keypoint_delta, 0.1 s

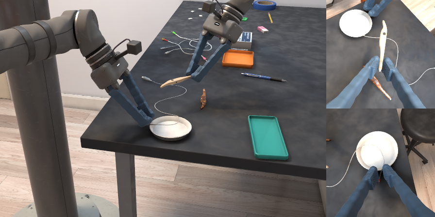R -41 455 785, 56 82 -13, -23 0 -97, 10. L 83 405 921, -51 79 -33, -54 0 84, 6. Camera 487, 0 48 88, 100 0 0

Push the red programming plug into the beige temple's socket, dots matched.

R498499498492505507494505506 L500500500503500495497500505
